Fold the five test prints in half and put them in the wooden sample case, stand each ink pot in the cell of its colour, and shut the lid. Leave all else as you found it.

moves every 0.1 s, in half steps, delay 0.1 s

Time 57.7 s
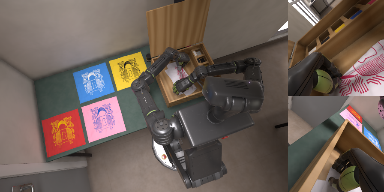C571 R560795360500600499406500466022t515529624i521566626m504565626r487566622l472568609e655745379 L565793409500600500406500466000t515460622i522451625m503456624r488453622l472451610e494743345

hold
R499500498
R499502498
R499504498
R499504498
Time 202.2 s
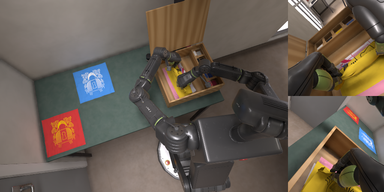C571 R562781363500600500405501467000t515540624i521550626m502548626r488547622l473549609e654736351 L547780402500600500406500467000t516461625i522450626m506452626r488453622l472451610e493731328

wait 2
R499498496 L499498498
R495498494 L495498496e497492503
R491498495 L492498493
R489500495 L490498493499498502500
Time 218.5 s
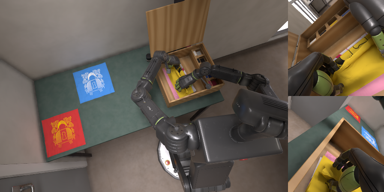C571 R565791364500600500406500467033t515523624i521571626m504571626r487571622l472573609e656739349 L547790402500600500406500467033t515477624i521430626m504429625r487429622l473427609e495733328

hold
hold
hold
R503498497 L503498497
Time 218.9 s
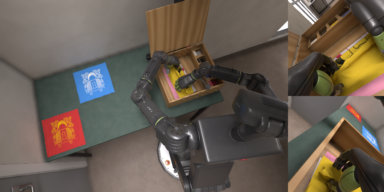C571 R565791364500600500406500467033t515523624i521571626m504571626r487571622l472573609e656739349 L547790402500600500406500467033t515477624i521430626m504429625r487429622l473427609e496733328

hold
hold
R502498499 L502498499
hold
hold
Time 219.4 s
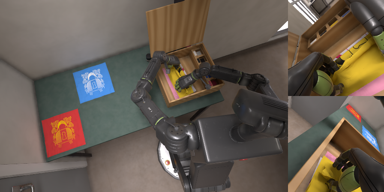C571 R565791364500600500406500467033t515523624i521571626m504571626r487571622l472573609e656739349 L547790402500600500406499467033t515477624i521430626m504429625r487429622l473427609e496733328

R501494498 L501492498
R502488499 L501488498
R502482499 L502484499
R504480499 L504480499
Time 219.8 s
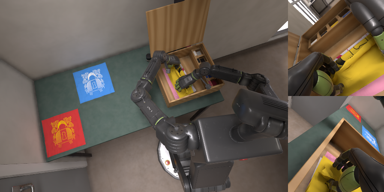C571 R565790364500600500406500467033t515523624i521571626m504571626r487571622l472573609e657738349 L547789402500600500406499466033t515477624i521430626m504429625r487429622l473427609e495733328

R506478500 L504476499
R510476503 L506476500
R511478503498500499500 L506478500
R512482502 L506480500
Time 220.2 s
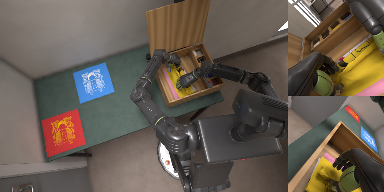C571 R566785364500600500406500467033t515523624i521571626m504571626r487571622l472573609e658736350 L548784402499600500406499466033t515477624i521430626m504429625r487429622l473427609e495731329

R510486501 L506484500
R508490500 L504488499
hold
hold
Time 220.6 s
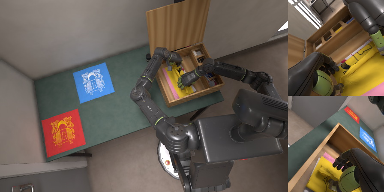C571 R568783365500600500406500467033t515523624i521571626m504571626r487571622l472573609e659736350 L549782403499600500406499467033t515477624i521430626m504429625r487429622l473427609e495730329

L501498498
hold
L502498499
R504500495 L502500499
R507504492 L504504499
R512510489502500501500 L505510497
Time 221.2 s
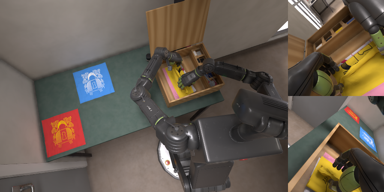C571 R569783365500600499406500467033t515523624i521571626m504571626r487571622l472573609e660736350 L549782403500600500406499466033t515477624i521430626m504429625r487429622l473427609e495731329

R512514489 L505516497
R509518492 L505520497
R504522493 L505522497
R503524497 L502522499
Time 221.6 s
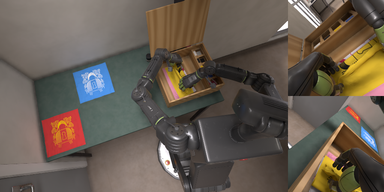C571 R570787363500600500406500467033t515523624i521571626m504571626r487571622l472573609e662737349 L550785403499600500406499467033t515477624i521430626m504429625r487429622l473427609e496732329

R501520498 L501520498
R501514498 L501516498
R501510498 L501510498
hold
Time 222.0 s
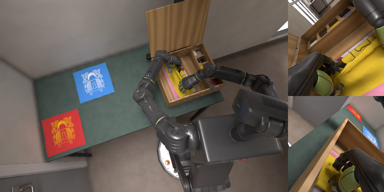C571 R571791363500600500406500467033t515523624i521571626m504571626r487571622l472573609e662739347 L550790403499600500406499467033t515477624i521430626m504429625r487429622l473427609e498734329

R501500498
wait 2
L501498498
R501500498 L501500498
L501502498
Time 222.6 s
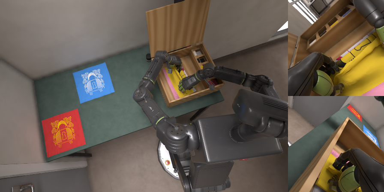C571 R571793363500600500406500467033t515523624i521571626m504571626r487571622l472573609e661740347 L550791403499600500406499467033t515477624i521430626m504429625r487429622l473427609e498734329

R501502498
R501502498 L501500496
R501502498 L501502496
L501502498
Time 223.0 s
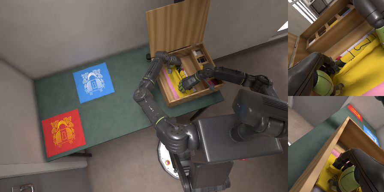C571 R571793363500600500406500467033t515523624i521571626m504571626r487571622l472573609e661740347 L550792403500600500406499467033t515477624i521430626m504429625r487429622l473427609e499735329

R501502498
L502500499
R501502498 L501502498
hold
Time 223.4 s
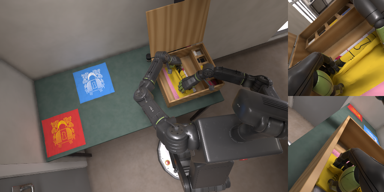C571 R571794363500600500406500467033t515523624i521571626m504571626r487571622l472573609e661740347 L550793403500600500406499467033t515477624i521430626m504429625r487429622l473427609e499735329

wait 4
R501500498 L501500498
hold
R501502498
hold
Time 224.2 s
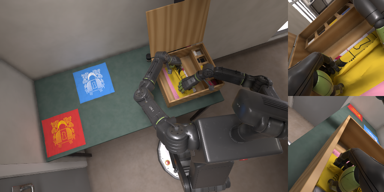C571 R571794363500600500406500467033t515523624i521570626m504571626r487571622l472573609e661741347 L550793403500600500406500467033t515477624i521430626m504430625r487429622l473427609e499735329

L501500498
R502502499m499500500 Lt500499500
Li500500499
Rm499500499
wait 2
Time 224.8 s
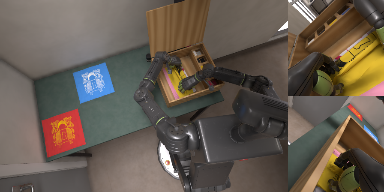C571 R571795363500600500406500467032t515523624i521570626m503570625r487571622l472573609e661741347 L550793403500600500406500467032t515477624i521430625m504430625r487429622l473427609e499735329

hold
Rt499500501m501500501 Li500500501
R501500498t499487500i500513499m501512500r500512500l501509500 Lt501513501i501487501m500487500r500489500l500491500
Rt499485500i500515499m500512500 L501500498t501516500i501485500m500485499
R499500498t500484500i500516499m500512500l501508500 Lt501517500i500484500m500484500r500490499
Rt500489499i500510499m500507500l500505500 Lt500511499i500490499m500490499l500495500
R499500498 Lm500494500
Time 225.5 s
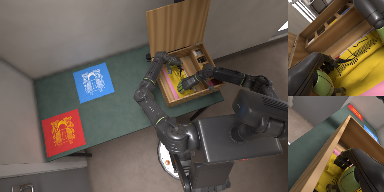C571 R570795363500600500406500467058t514510624i521584625m504581625r487582622l473581610e661741347 L550793403500600500406500467059t516490625i522416625m504416625r487419622l473419609e499735329

R499500498t501497500i500498501 Lt500498500i500498500r500502500l500499500
R497500497t501510500i500492501m500498500r500496500l500497500 Lt500483499i499508500m500504500
Rt502525498i500485500m500494499 Lt501469496i499516500m500509500l500502500
R499500498t502537493i500481498m500490499 Lt502461491i499521498m500512499
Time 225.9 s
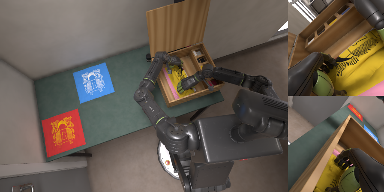C571 R570795362500600500406500467060t515509624i521584625m504583625r487581622l473583610e660741347 L550793403500600500406500467057t515486624i521415625m504413624r487419621l473417609e499735329

Rt502531493i500482498m500489499r500495500l500496500 Lt502473493i500516498m500511499r500504500l500504500
R499500498t501514497i500489499m500491500r500492500l500492500 L501500498t501491499m500509500r500509500l500509500
Rt500498502i500496500m500493500r500490500l500489500 Lt499506504i500502501r500510500l500510500
Rt499492504i500499501m500495501r500490500l500490500 Lt499510505m500504501r500509500l500509500
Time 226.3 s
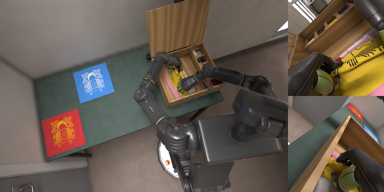C571 R569795362500600500406500467013t517541618i521566623m504572624r487576622l473578610e660741347 L550794403500600500406500467011t517455617i521433623m504426624r487423621l472421609e499735329

Rt499492504i500500501m500496501r500492500l500492500 Lt499509503i500499501m500503501r500507500l500507500
Rt499493502i500501501 Lt499506502r500505500
Rm500498500r500496500l500496500 Lt499505502l500503500
Rt499497501i500500501m500498500r500497500l500497499 Lt499504501i500498501r500502500
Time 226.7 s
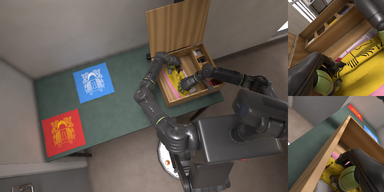C571 R569795362500600500406500467019t516533623i521565624m504567625r487565622l473567610e660741347 L550793403500600500406500467020t516466622i520434624m504430625r487433621l472432609e499735329

Rt500497501i500501501 Lt500503501l500501500
Lr500501500l500501500
Ri500501500r500498500l500499500 Lt500502500
Lr500501500l500501500
Lt500502500
Lt500502501
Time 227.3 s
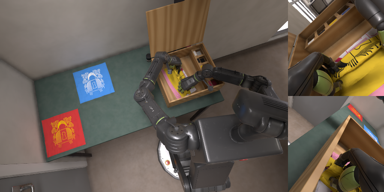C571 R569795362500600500406500467022t515529624i521565625m504566625r487560622l473563609e660741347 L550793403500600500406500467024t515470624i520433625m504430625r488436621l472434609e499735329

Rt500498501
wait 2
Rt500499500
Rt498486500i500510501m500510501r500507499l500511500
Rt498485500i500511501r501508500l501513501
Ri500511501m500510501r501509500l501513500
Ri500511500m500510500r500510501l501509500
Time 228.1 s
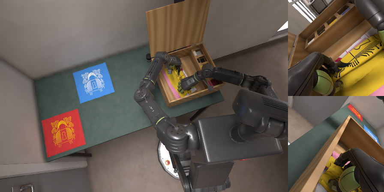C571 R569795362500600500406500467036t514520624i521571625m504572625r488565621l473571609e660741347 L550793403500600500406500467024t515470624i520433625m504430625r488436621l472434609e499735329

Ri500510500m500509500r500510500l500508500
Rr499510500
Rr500509499l499505500
hold
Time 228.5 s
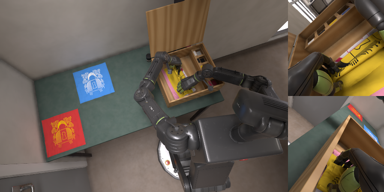C571 R569795362500600500406500467053t513514624i521581625m504581625r488579622l473583610e660741347 L550793403500600500406500467024t515470624i520433625m504430625r488436621l472434609e499735329

hold
Rl500501500
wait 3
Lt498514500i500489500m500489500r500491500l500487500
Lt496526500i500488501m500489501r501490501l501488500
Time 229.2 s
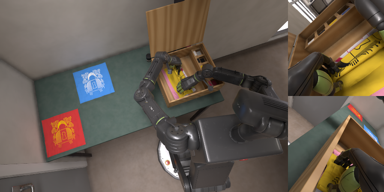C571 R569795362500600500406500467053t513514624i521582625m504581625r488583621l472585610e660741347 L550793403500600500406500467025t515470624i520433625m504430625r488436621l472434609e499735329

Li500488501m500489501r501489501l502489500
Li501490500m500493500r500489500l501494500
Lm500495500r499490500l500495500
Lr499491499l500496500
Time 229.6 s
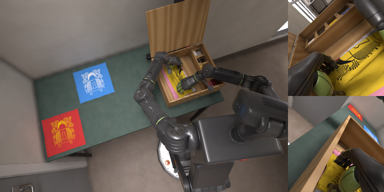C571 R569795362500600500406500467053t513514624i521582625m504581625r488583621l472585610e660741347 L550793403500600500406500467063t511495624i521418625m504418625r488420622l473419610e499735329

Li500498500l500496500
Ll500496500
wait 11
Rt499496500i500504500m500504500r500503500l501501500
Rt497485500i500507501m500515501r500513500l501510497
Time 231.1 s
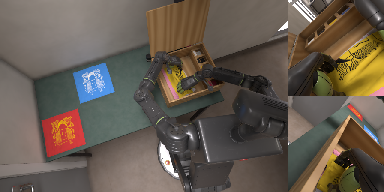C571 R569795362500600500406500467053t513514624i521582625m504581625r488583621l472585610e660741347 L550793403500600500406500467065t511496624i521416625m504417625r487415621l473414610e499735329

hold
Ri500506500m500515500r500510500l500510497
Ri500506500m500510500r500507500l499506498
Rr500506500l499505498
